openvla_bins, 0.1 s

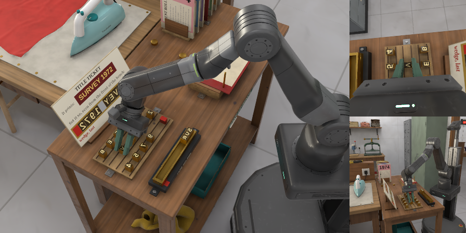R -160 97 1283, -26 88 40, -87 -39 31, 20. Base. Camera 1124, -1 -60 -80

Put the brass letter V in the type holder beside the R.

128 124 123 128 128 128 28 128 128 128
